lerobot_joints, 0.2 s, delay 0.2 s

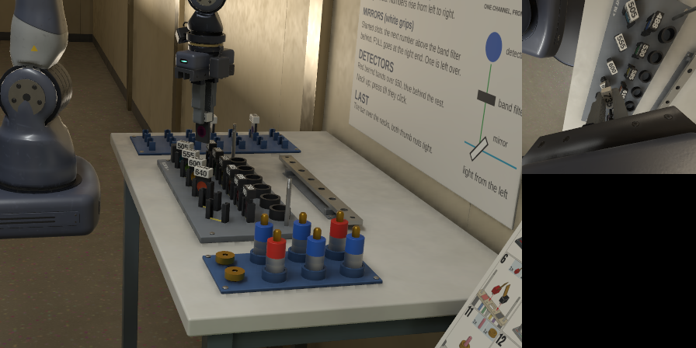R joints 16 7 108 0 65 38, 356 -85 162, 1 0 -100, 81 58 1, 15. Torso joints 484. Base. Camera 37 -1519 505, 28 91 -29, 96 -27 6
{"j1.pos": 16.3, "j2.pos": 6.9, "j3.pos": 108.1, "j4.pos": 0.4, "j5.pos": 64.6, "j6.pos": 37.9, "grip.pos": 14, "t1.pos": 483.7, "forward.pos": 0.0, "left.pos": 0.0, "turn_left.pos": 0.0}

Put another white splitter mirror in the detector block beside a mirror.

{"j1.pos": 29.4, "j2.pos": 14.1, "j3.pos": 105.8, "j4.pos": -0.1, "j5.pos": 59.6, "j6.pos": 16.7, "grip.pos": 0, "t1.pos": 483.7, "forward.pos": 0.0, "left.pos": 0.0, "turn_left.pos": 0.0}
